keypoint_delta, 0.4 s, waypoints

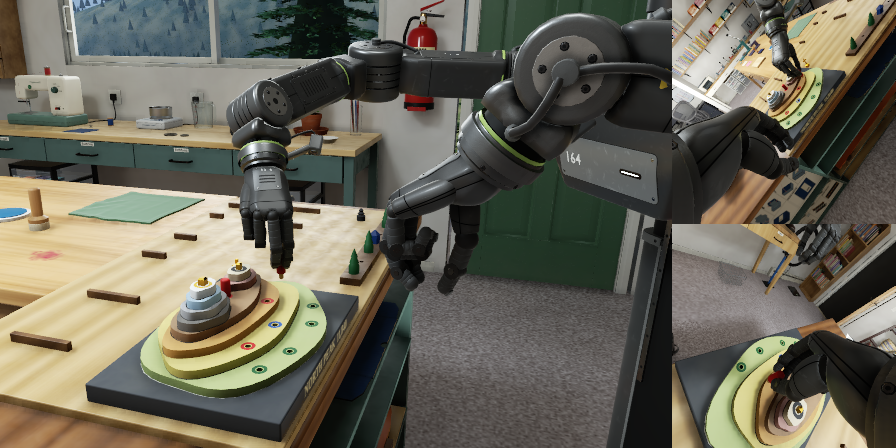R -71 254 670, 1 100 1, 19 1 -98, 6, tips 13 30 104, 20 49 105, 5 47 105, -9 34 51, -18 34 46. L 82 183 438, 0 100 0, 84 0 -55, 15, tips 13 -25 105, 20 -54 105, 6 -53 106, -8 -34 56, -18 -33 50. Base. Camera 366, 0 30 96, 100 -1 0

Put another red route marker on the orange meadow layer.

R486507469499501493498501504t500503499i499499499m500498499r500500500l500500501 L500500500496500503504500498t500500500i500501500m500500500r500500500l500500500 B500500500
